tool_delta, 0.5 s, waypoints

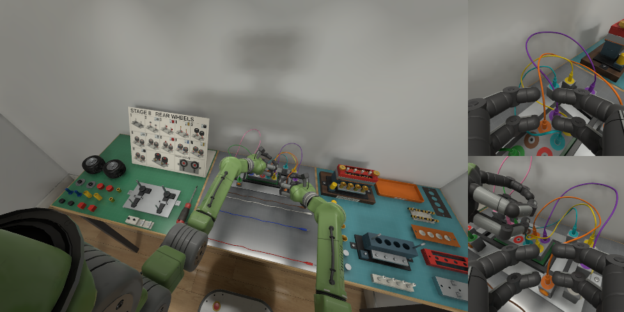R 231 664 451, -26 47 84, 96 0 30, 12, tips 18 -14 130, 18 14 131, -18 14 130, -18 -14 131. L 175 661 547, 75 46 47, 53 0 -85, 12, tips 18 14 131, 18 -14 131, -18 -14 131, -18 15 131. Base. Camera 1630, 0 75 66, 100 0 0

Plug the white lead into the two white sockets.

R525498467504492493499t500500500i500500500m500500500r500499500 L524507450499499501501t500500500i500500500m500501500r500500500 B500500500
